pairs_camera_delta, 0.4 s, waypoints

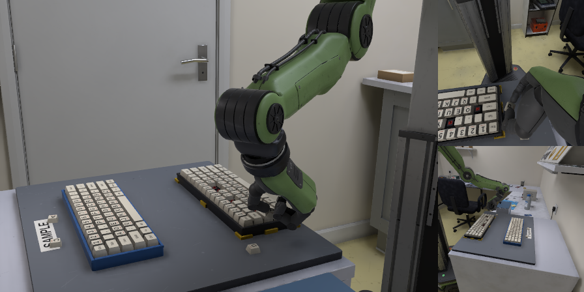R 84 111 746, -28 67 69, 95 28 12, 5, tips 18 31 106, 18 58 108, 7 44 68, -10 42 61. Base. Camera 364, 1 -96 -28

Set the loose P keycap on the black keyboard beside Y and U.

position x=-10 y=-8 z=+4 rotation rx=+0.5 ry=+10.7 rz=+13.7 grip=-2 thumb thumb_x=+0 thumb_y=+1 thumb_z=+0 index index_x=+0 index_y=-3 index_z=-2 middle middle_x=+0 middle_y=+0 middle_z=+1 ring ring_x=+0 ring_y=+0 ring_z=+0 | base forward=+0 left=+0 turn_left=+0.0
